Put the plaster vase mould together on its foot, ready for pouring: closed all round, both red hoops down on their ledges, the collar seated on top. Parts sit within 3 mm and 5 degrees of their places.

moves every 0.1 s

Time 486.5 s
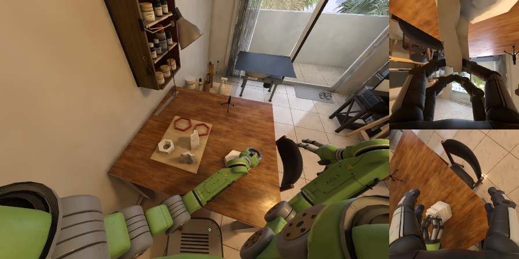C551 R631634313517588544545533417126t518426647i518574647m482574647r482426647e572628252 L585668336565552556435499576019t519518645i518483646m482496646r482504646e479638259

L494502500501501499500
L490507502
L488509503
L488506503
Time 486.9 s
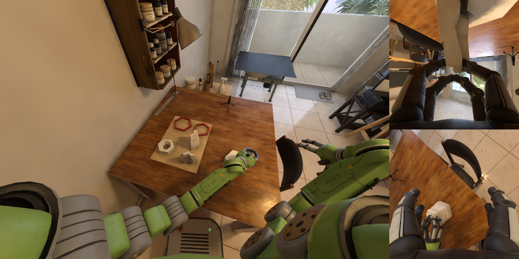C551 R631634313517588544545533417126t518426647i518574647m482574647r482426647e572628252 L582671337566551555436499577019t519518645i518483646m482496646r482504646e477639258

L489504502
L491502501500500499500
L494501501
L496502500
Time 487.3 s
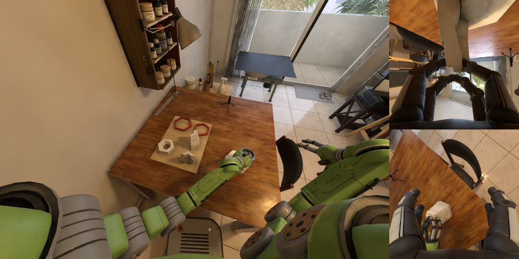C551 R631634313517588544545533417126t518426647i518574647m482574647r482426647e572628252 L579673338566550555436500577019t519518645i518483646m482496646r482504646e474640258

hold
L498500499
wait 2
Lt500484493i501525489m500525486r500475486
Lt501500500i500501500m500501500r500499500
Lt500501500i500499500m500499500r500501500
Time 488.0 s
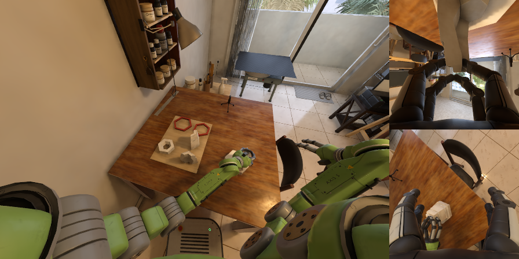C551 R631634313517588544545533417126t518426647i518574647m482574647r482426647e572628253 L579673338566550555436500577022t519519646i518481646m482494647r482506647e474640258

Lt500501500i500499500
Lt500502500i500499500m500499499r500501499
Lt500502499i500499499m500498499r500502499
L499500499t500507501i500495500m500490500r500510500
Lt500505501i500494500m500485501r500515501
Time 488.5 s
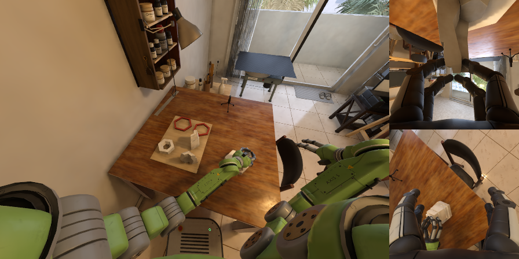C551 R631634313517588544545533417126t518426647i518574647m482574647r482426647e572628253 L579673338566550555436500577029t519522645i518478646m482490646r482510646e474640258

Lt500503501m500487501r500513501
Lt500499500i500499500
L499496499t500497500i500503500
L499492499
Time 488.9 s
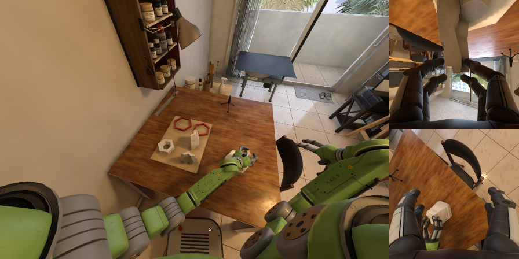C551 R631634313517588544545533417126t518426647i518574647m482574647r482426647e572628253 L579673338566550555436500577034t519524646i518474646m482478647r482522647e474640258

L499488499
L499484499
L499482499
L499481499
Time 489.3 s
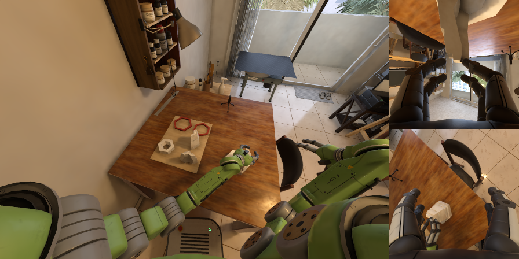C551 R631634313517588544545533417126t518426647i518574647m482574647r482426647e572628253 L578667338566550555436500577030t519522646i518477646m482478647r482522647e474640258

L499481500
L499485499
L499490499
hold
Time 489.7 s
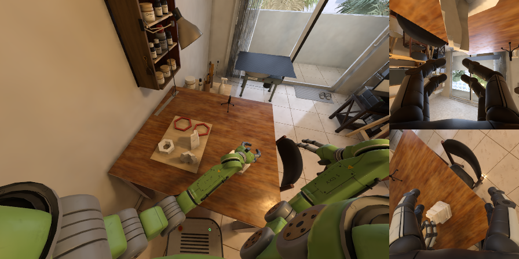C551 R631634313517588544545533417126t518426647i518574647m482574647r482426647e572628253 L579661338566550555436500577030t519522646i518477646m482477647r482523647e475639258

hold
hold
L498492500t500506501i500495501m500494500r500506500
L496485502500501500500t500508501i500493501m500493500r500507500
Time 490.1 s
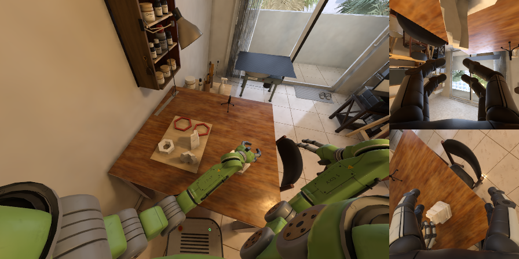C551 R631634313517588544545533417126t518426647i518574647m482574647r482426647e572628253 L578659338567550555436500577035t519525647i518475647m482475647r482525647e475639258

L490483511499504500500t500506500i500494500
L481485522499507500500
L469493530498509500500
L459501532497511500500
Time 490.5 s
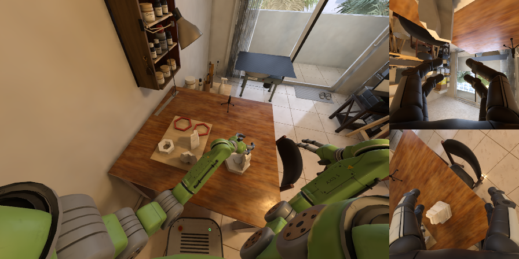C551 R631634313517588544545533417126t518426647i518574647m482574647r482426647e572628253 L568655348572552546445501584044t519530647i518470647m482471647r482529647e472638263

L453504529497512500500
L450503524498512500500
L449503518498511500500
L447503513498510500500
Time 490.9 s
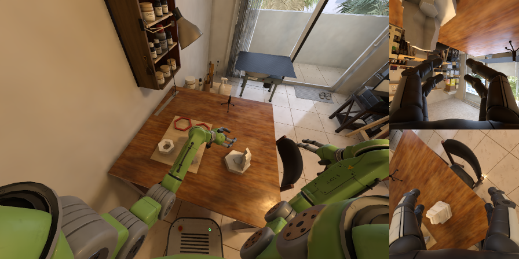C551 R631634313517588544545533417126t518426647i518574647m482574647r482426647e572628252 L547657358579553532460504592044t519530647i518470647m482471647r482529647e465637269

L446503509498510500500
L445504505497510500500
L445504501497510501500
L445504498498509501500
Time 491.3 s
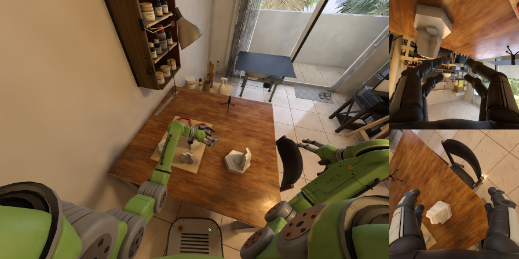C551 R631634313517588544545533417126t518426647i518574647m482574647r482426647e572628252 L524658359582554519474507596044t519530647i518470647m482471647r482529647e457637273

L446504494498509501500
L446504491497509501500
L446503488497508501500
L447503486498508502500
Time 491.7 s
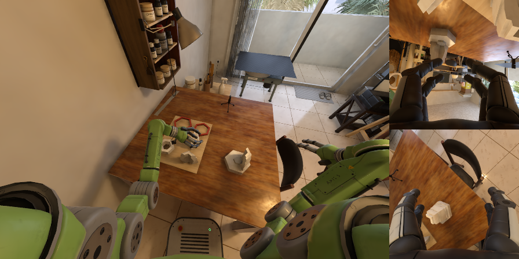C551 R632634313517588544545533417126t518426647i518574647m482574647r482426647e572628252 L501660355583555507485509598044t519530647i518470647m482471647r482529647e450636274

L448504484498508502500
L450505483498508501500
L459511483498507501500
L469517486498505502500
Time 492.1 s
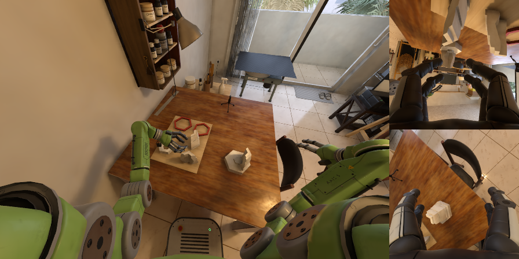C551 R632634313517588544545533417126t518426647i518574647m482574647r482426647e572628252 L483662349583556499494510599044t519530647i518470647m482471647r482529647e444635274

L482519492498503501500
L493516496
L499510498499501501500
hold
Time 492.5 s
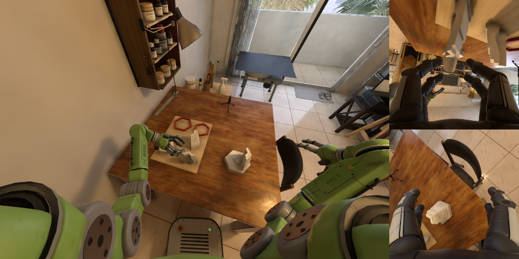C551 R632634313517588544545533417126t518426647i518574647m482574647r482426647e572628252 L478669347582557495497512599044t519530647i518470647m482471647r482529647e442636274

hold
hold
L504502499
L511506498
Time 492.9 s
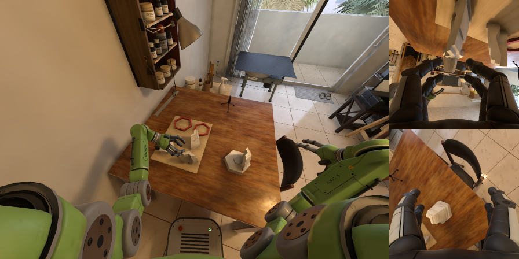C551 R632634313517588544545533417126t518426647i518574647m482574647r482426647e572628252 L479670347582557495497512599044t519530647i518470647m482471647r482529647e443636274

L518510498
L521513498
L517515498501499500500
L511515498
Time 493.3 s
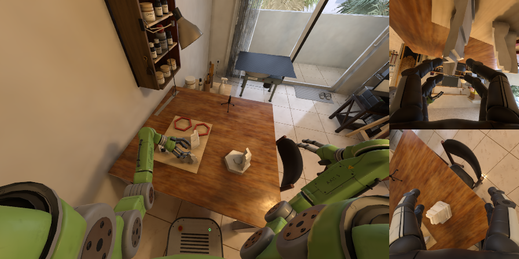C551 R631634313517588544545533417126t518426647i518574647m482574647r482426647e572628252 L487676346582557496497512599044t519530647i518470647m482471647r482529647e445638272

L505514498
L501512498
L499507499
L499502499
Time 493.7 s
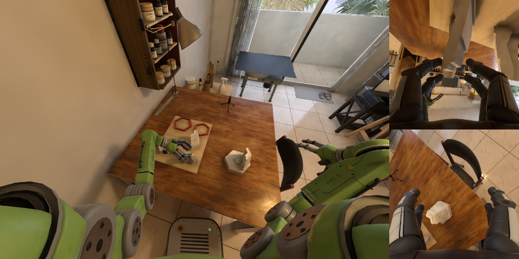C551 R632634313517588544545533417126t518426647i518574647m482574647r482426647e572628252 L489681346582557496497511599044t519530647i518470647m482471647r482529647e446638272

hold
Lt500497500i500503500m500503500r500496500
Lt500495500i500505500m500506500r500494500
Li500505500
Lt500495500i500505500m500506500r500494500
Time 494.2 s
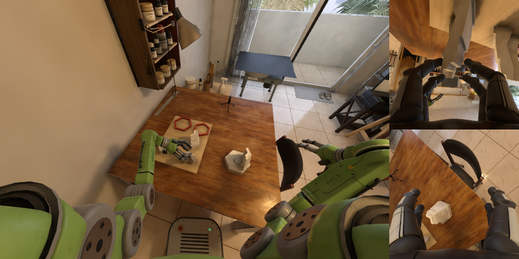C551 R632634313517588544545533417126t518426647i518574647m482574647r482426647e572628252 L488681346582557496497511599036t519525647i518474647m482475647r482525647e446639272

Lt500495500i500505500m500506500r500494500
Lt500495500i500505500m500506500r500494500
Lt500495500i500505500m500506500r500494500
Lt499500500i500505500m500506500r500494500
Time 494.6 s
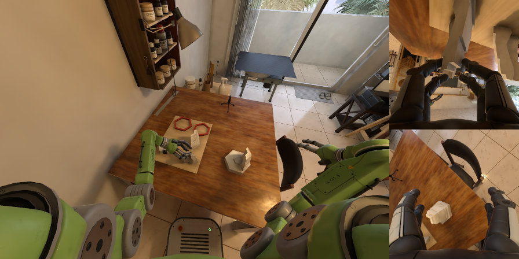C551 R632634313517588544545533417126t518426647i518574647m482574647r482426647e572628252 L488681346582557496497511599026t519521647i518478647m482482647r482518647e446639272

Lt500501500i500500499m500506500r500494500
Lm500506500r500494500
Lm500506500r500494500
Lm500506499r500494499
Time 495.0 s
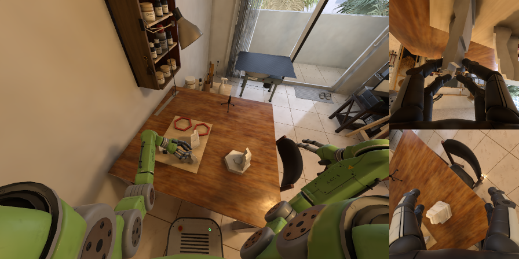C551 R632634313517588544545533417126t518426647i518574647m482574647r482426647e572628252 L488681346582557496497511599028t519522647i518478646m482489647r482511647e446639272

Li500499501m500506500r500494500
Lm500506500r500495500
Lt500486495i500517494m500516491r500483491
Lt500473488i500536482m500533477r500467477
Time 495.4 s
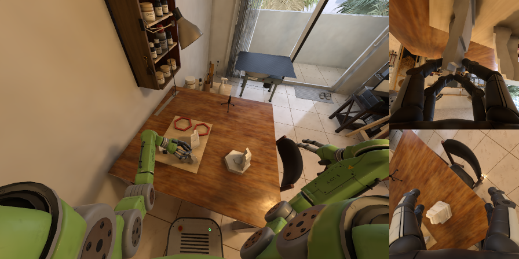C551 R632634313517588544545533417126t518426647i518574647m482574647r482426647e572628252 L488681346582557496497511599025t519520646i518479646m482494647r482506647e446639272

Lt500465481i500546471m500542464r500457464
Lt500467482m500541467r500459466
L499498499t500468482
L499493499
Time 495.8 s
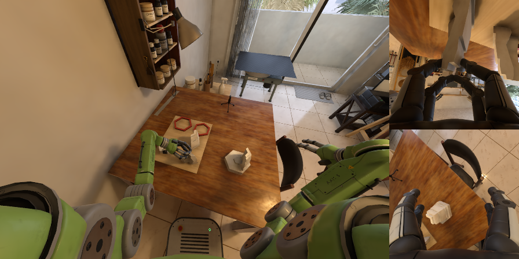C551 R632634313517588544545533417126t518426647i518574647m482574647r482426647e572628252 L488680346582557496497511599021t519517646i518480646m482495645r482504645e446639272

L499486499
L499478499
L499472499
L500475499
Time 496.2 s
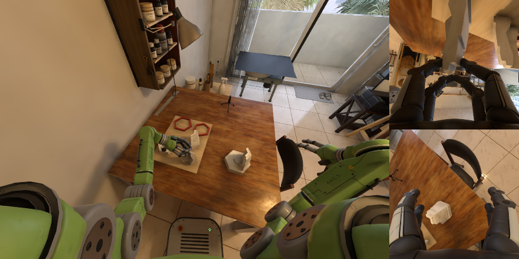C551 R632634313517588544545533417126t518426647i518574647m482574647r482426647e572628252 L488671346582557497496511599020t519517645i518480646m482495645r482504645e446638271

L500482499
L499490499
hold
hold
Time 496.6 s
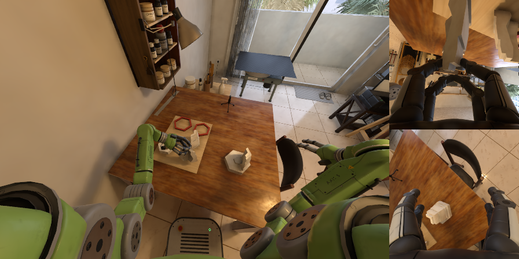C551 R632634313517588544545533417126t518426647i518574647m482574647r482426647e572628252 L488668346582557496497511599020t519517645i518480646m482495645r482504645e446637272

hold
L505498502500499500500
L512497507500498500500
L520496512501497500500
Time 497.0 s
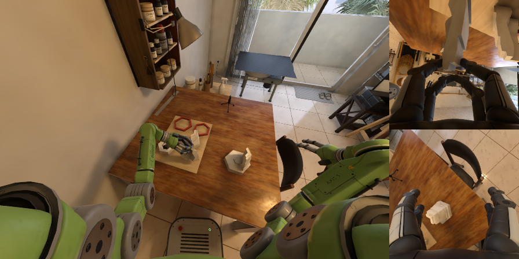C551 R632634313517588544545533417126t518426647i518574647m482574647r482426647e572628252 L492668349582557498495511599020t519517645i518480646m482495645r482504645e447637273

L528496516501496499500
L537495519501494499500
L543493521502493500500
L546493520502493500500
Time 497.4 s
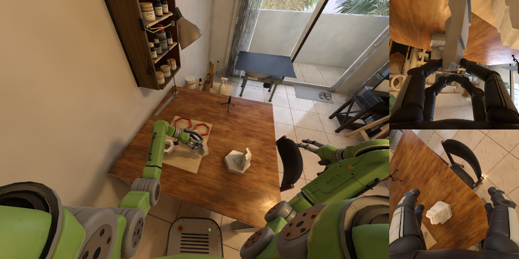C551 R632634313517588544545532417126t518426647i518574647m482574647r482426647e572628252 L509666357582557505487510599020t519517645i518480646m482495645r482504645e451636276

L547493519502492499500
L548493517502492499500
L549492514502492499500
L549492512502492500500t499470483i501545471
